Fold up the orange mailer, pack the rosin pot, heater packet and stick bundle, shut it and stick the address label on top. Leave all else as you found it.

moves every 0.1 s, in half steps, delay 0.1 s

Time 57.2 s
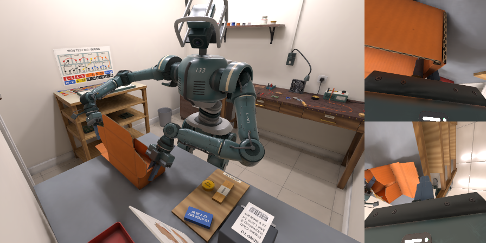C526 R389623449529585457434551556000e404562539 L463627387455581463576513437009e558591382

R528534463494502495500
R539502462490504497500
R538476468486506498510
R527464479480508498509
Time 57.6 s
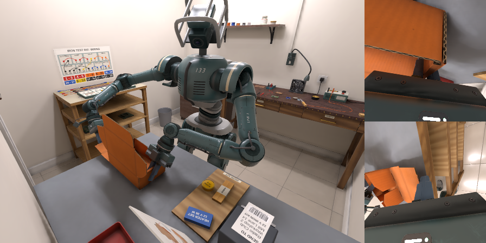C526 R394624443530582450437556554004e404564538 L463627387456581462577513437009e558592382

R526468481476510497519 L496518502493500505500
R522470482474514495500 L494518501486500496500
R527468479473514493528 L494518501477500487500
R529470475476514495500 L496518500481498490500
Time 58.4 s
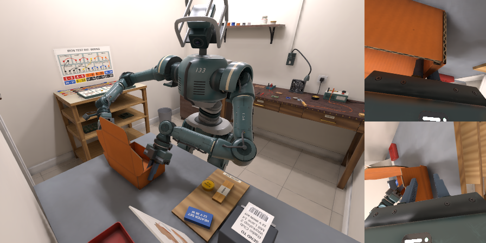C526 R407612433524561425448574543049e406564546 L463627388464582456577500436009e552592383

R547490459502500500500e490496469
R531494473e491492477
R511498489
R500502498500500500500
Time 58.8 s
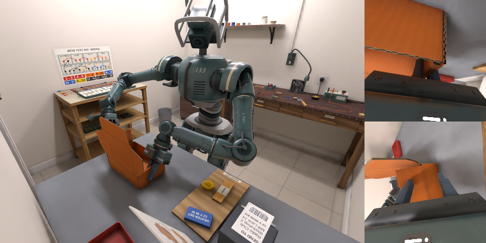C526 R414611427523562425448573544059e405564541 L463627388463582456577500436009e552592383

L498518498
hold
R502502496
R520504484502500502500
R540508468504500504500
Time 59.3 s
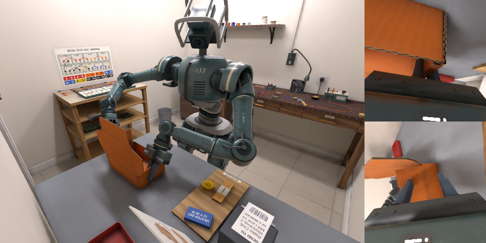C526 R414611427523562425448573544059e404564540 L462627388464582456577500436009e551592383

R545516463511500511500
R540524468518500518500
R527524479521498525500
R514522487523498529497
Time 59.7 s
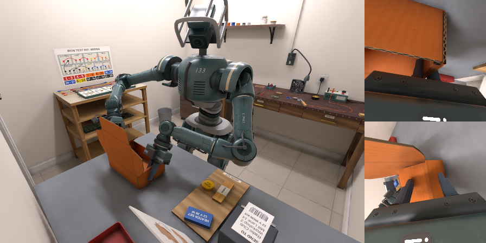C526 R423614420517570430441564550059e403564530 L463627388464582456577500436009e551592383

R503520494527500531500
R498520498527502531492
R496520502527500529500
R496522502527500529494
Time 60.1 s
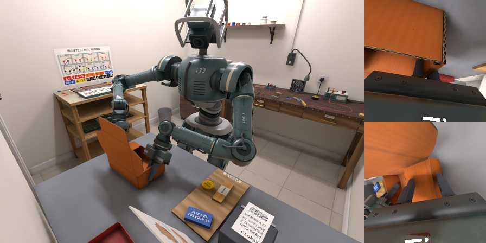C526 R424617419500583444430540559050e402564519 L463627388464582456577500436009e551592383

R498526502527500529500
R500530500527500529500e508494434
R502538502529500526500e510494435
R502546504528500521496
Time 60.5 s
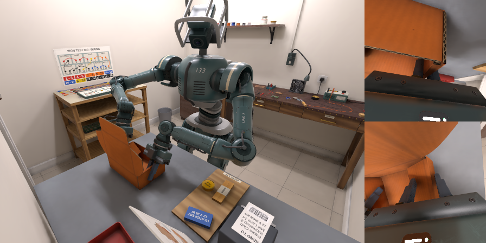C526 R424622420482590460424513564044e404562507 L462627388464582456577500436009e551592383

R495542507519500512500
R491528509507500505482
R487516509500500502500
R487506509493500505468
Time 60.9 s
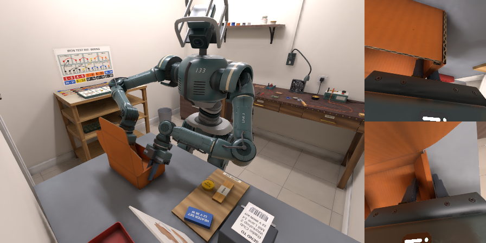C526 R423629421474592470424500565028e405564504 L462627388464582456577500436009e551592383

R485504508491500509500
R485506504488500513500
R492510497482500518500 L498518498493500505500
R494512495473500521500
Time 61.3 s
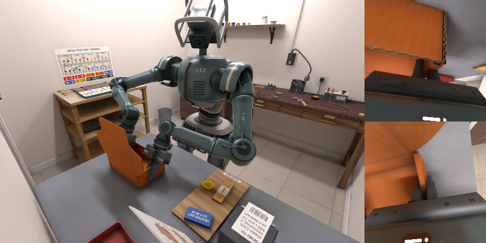C526 R421628422468588463424500565009e404565507 L462626388463582455577500436009e551592383

R496514498478500516500
hold
hold
hold
